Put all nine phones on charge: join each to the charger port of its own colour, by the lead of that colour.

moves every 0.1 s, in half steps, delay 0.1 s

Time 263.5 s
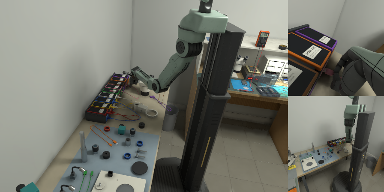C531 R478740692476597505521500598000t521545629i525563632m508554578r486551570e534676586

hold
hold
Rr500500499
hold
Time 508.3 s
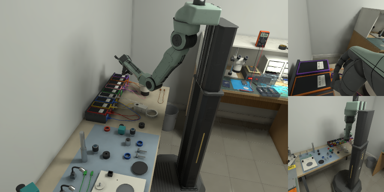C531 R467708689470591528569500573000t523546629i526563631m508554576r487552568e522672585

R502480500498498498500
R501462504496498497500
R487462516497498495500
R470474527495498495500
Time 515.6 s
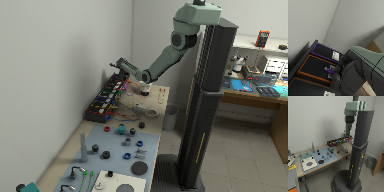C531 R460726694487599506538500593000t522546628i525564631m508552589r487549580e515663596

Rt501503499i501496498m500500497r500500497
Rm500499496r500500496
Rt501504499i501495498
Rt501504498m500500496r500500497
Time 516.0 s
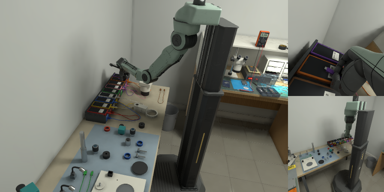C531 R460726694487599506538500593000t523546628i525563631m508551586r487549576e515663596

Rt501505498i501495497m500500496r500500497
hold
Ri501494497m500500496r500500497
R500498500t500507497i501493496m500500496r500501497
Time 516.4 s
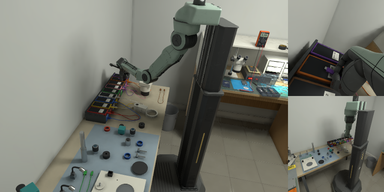C531 R460726694487599505538500593000t523546628i525563631m508552581r487549573e515663596

R500488500i501492496r500501497
R505480505i501493496m500501497r500501497
R516478511500504500500t500504498i501495498r500501497
R525484517500508502500i501496498m500502499r500501498
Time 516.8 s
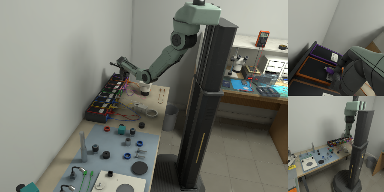C531 R461722695488599505539500592000t522546629i525563631m508552577r487550569e516663596

R530492524502510502500
R531498527502510502500r500501500
R530498524502510500500m500500501r500500501
R521496517500506500500
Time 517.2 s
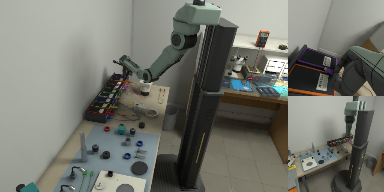C531 R468721701486599507546500589000t522546629i525563631m508554577r487551568e517663599

hold
hold
hold
hold
R517502507
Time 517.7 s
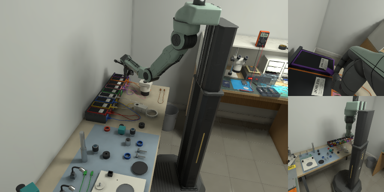C531 R469721702486599507547500588000t522546629i525563631m508554578r487551569e518663600

R536502515500498500500
R545502519500496500500
R547502522500496498500
R549504522500496498500
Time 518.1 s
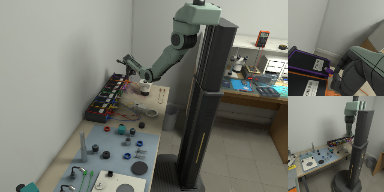C531 R475721705486599507545500589000t522546629i525563631m508554578r487551569e521664600

R547504522500496498500
R538514516498492498500
R525522509498488498500
R507526504496484499500
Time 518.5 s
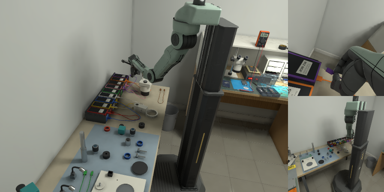C531 R486724709488599505540500592000t522546629i525563631m508554578r487551569e526665601

R492524500496482499500
R485516501498484500500
R485508501498488502500
R492502500498492502500
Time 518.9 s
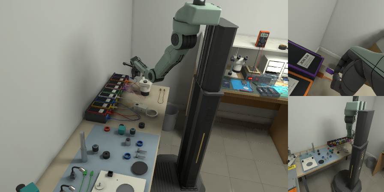C531 R484728709488599501528502596000t522546629i525563631m508554578r487551569e527664603

hold
hold
R496500499
R492500500
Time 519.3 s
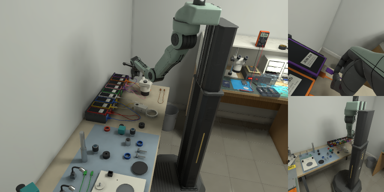C531 R484728709488599500526503596000t522546629i525563631m508554578r487551569e527664603

R491500502
R493500503
R494500501
R494498501
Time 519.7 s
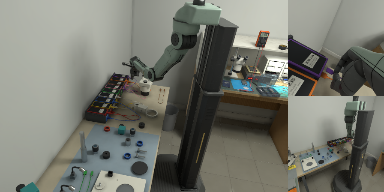C531 R482729710488599500526503596000t522546629i525563631m508554578r487551569e526663604

hold
hold
R498500500t501505498i501495497
Rt501506497m500500499r500501499
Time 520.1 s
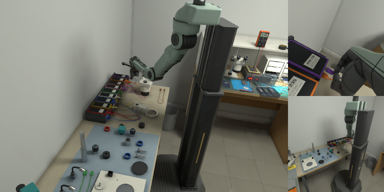C531 R481728710488599500526503596000t522546629i525563631m508554578r487551569e525663604

Rt501508496i501493495
R496498501496500501500t502510495i502490494
R494498501491500502500t502512494i502489493
R493496503491500502500m500501499
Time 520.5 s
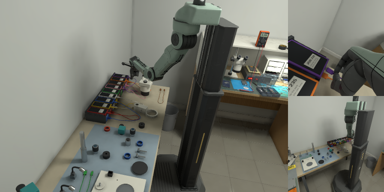C531 R481728710487599498526505596000t522546629i528563632m508554577r487552568e525662606

R489496502492500500500r500500499
R485496501
R484496501
R484496499
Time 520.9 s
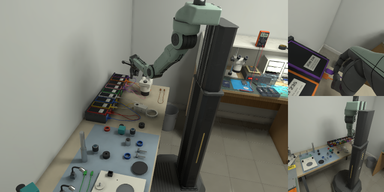C531 R480728710487599493527510596000t521546629i528563632m508554576r487552567e524659608

R488498500
hold
hold
R494498501t502510494i499489493m500499501r500500501
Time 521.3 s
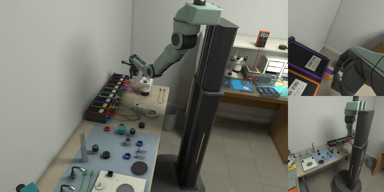C531 R480728710487599493527510596000t521546629i528563632m508554576r487552567e524659608

R496498499t502503497i499496496m500498505r500498505
R496498499t500496499i496506498m499501508r500497508
R493498496t500493500i494511499m499499511r500499506
R498500498t501492501i497512500m500499509r500499507
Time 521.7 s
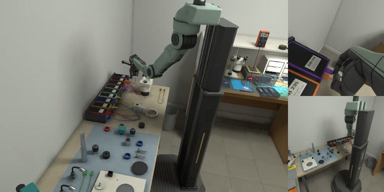C531 R480728710486599493526510596000t522543628i526568630m508554584r487549574e524660608

R502500498t500496501i498508501r500499506
R508488502t500499500i498502500m500500502r500499504
R512476500i499499500
R517468497
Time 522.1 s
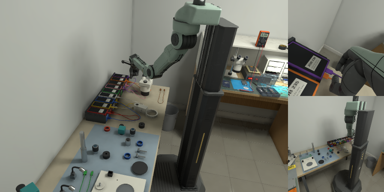C531 R481725710487599494526510596006t522539629i524575630m508552590r487548580e525660607

R522468492
R522474492506500499500
R519482496513500497500
R511492496513500497500
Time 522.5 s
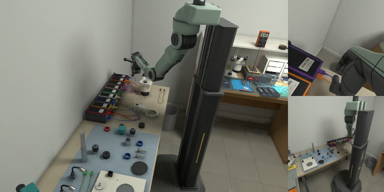C531 R486719709488599499527505596005t522539629i524574630m508552590r487548580e528665603

R503498496509498496500
R498500500505498497500
R500500500502500500500
hold
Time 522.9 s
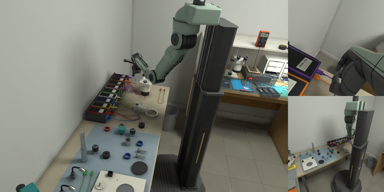C531 R486719709489599503526500597005t522539629i524574630m508552590r487548580e528666600

hold
hold
R500490500e498490502
R500474500e498474502
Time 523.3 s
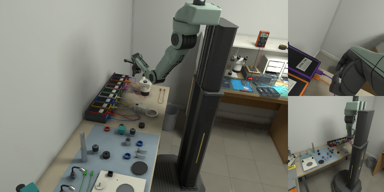C531 R486718709489599503526500597005t522539629i524574630m508552590r487548580e529666600

R500460500e498462502
R500450500e498458502
R500450500e498458500
R500458500e500458500
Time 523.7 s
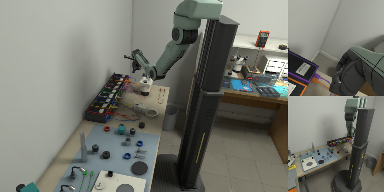C531 R486708709489599503526500597005t522539629i524574630m508552590r487548580e528657601

R500462500e500458500
R500468500e500460500
R500482500e500470500
R500496498
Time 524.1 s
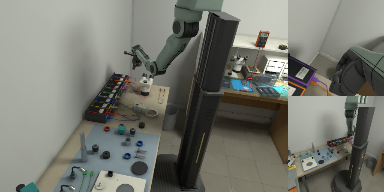C531 R486701709489599503526500597005t522539629i524574630m508552590r487548580e528648601

hold
hold
hold
R509482496
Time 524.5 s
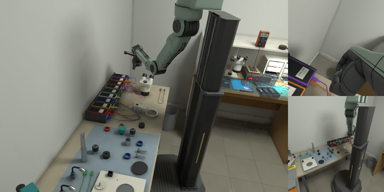C531 R486702709489599503526500597005t522539629i524574630m508552590r487548580e529648600

R522464490
R540446486500502500500
R553436480500506500500
R564452474502518500500
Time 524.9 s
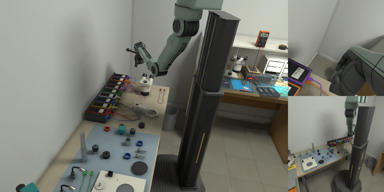C531 R493693707489599504527499596005t522539629i524574630m508552590r487548580e531650598

R569474471502530502500
R571490472502536502500
R569498473502536502500
R564502474504536503500
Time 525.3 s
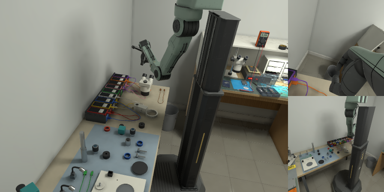C531 R509687700488599509551498586005t522539629i524574630m508552590r487548580e537656590

R564502474504536501500
R567500473502536500500
R566500475502536502500
R564502474504538503500
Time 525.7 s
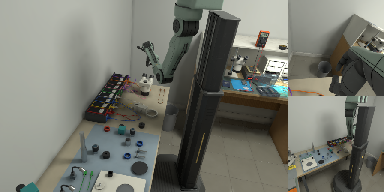C531 R522687695489598514570498572005t522539629i524574630m508552590r487548580e540658586

R564500474504536501500
R564500474502536500500
R564500474502536502500
R564502474502536502500
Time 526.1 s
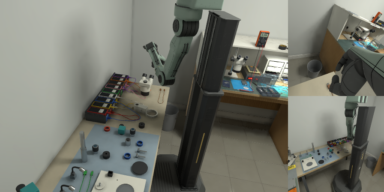C531 R538687689491598520588498547005t522539629i524574630m508552590r487548580e544660582

R564502474504536501500
R562506474504536501500
R562518476502536502500
R553546480502530502500
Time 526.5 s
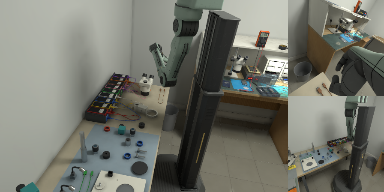C531 R552689683495597525598499521005t522539629i524574630m508552590r487548580e547661580

R542576484502522500500
R522592490502512500500
R507598497
R500600500
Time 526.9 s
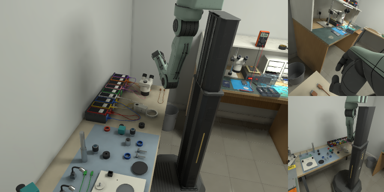C531 R558708681497597526599500510005t522539629i524574630m508552590r487548580e549662576

R498600500
R498596500500500500500
R500588500
R500566500
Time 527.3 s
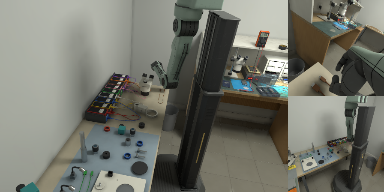C531 R558727681498597526599500510005t522539629i524574630m508552590r487548580e549662576

R498542500
R498520500
hold
hold
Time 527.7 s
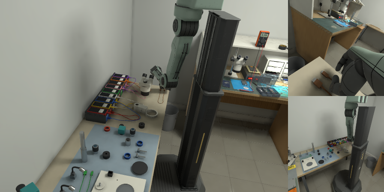C531 R558736681497597526599500510005t522539629i524574630m508552590r487548580e548662577

hold
hold
R500506502500504502500
R499514506501508504500
R500520510500510508500
